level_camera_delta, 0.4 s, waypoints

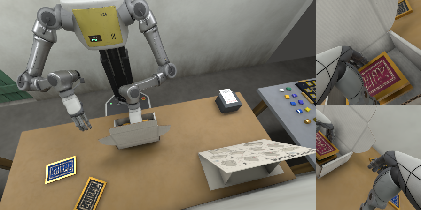R -389 715 386, 4 100 -8, 46 -9 -89, 104, tips 9 -11 133, 25 113 135, 7 113 135, -11 113 131. L -130 823 376, 1 100 -2, -22 2 98, 92, tips 10 1 134, 25 -107 135, 7 -108 135, -11 -108 132. Base. Camera 877, 0 83 55, 100 0 0

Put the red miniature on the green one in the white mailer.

R500500500500500500500t500500499i500500501r500501500 L498524500500500500485t500468499i499517502m500510500r500504501 B500500500
